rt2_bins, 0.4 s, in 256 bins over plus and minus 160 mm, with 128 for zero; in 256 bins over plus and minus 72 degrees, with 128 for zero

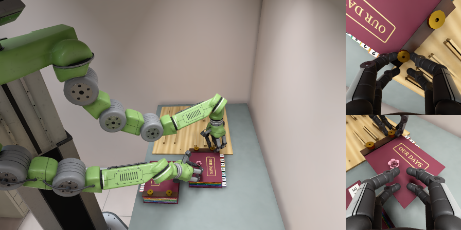R 366 469 69, 0 77 -64, 100 0 0, 12, tips 18 -14 146, 18 14 147, -18 14 146, -18 -14 146. L 332 656 63, 0 1 -100, -98 20 0, 20, tips 19 18 147, 18 -18 148, -18 -14 147, -18 15 147. Base. Camera 864 -87 904, -61 55 -57, 70 71 -7

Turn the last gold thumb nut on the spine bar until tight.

0 128 128 128 128 128 128 231 128 128 128 128 128 128 128 128 128 128 128 128 131 127 128 128 128 110 251 128 109 119 128 153 114 128 149 115 128 105 115 128 128 128
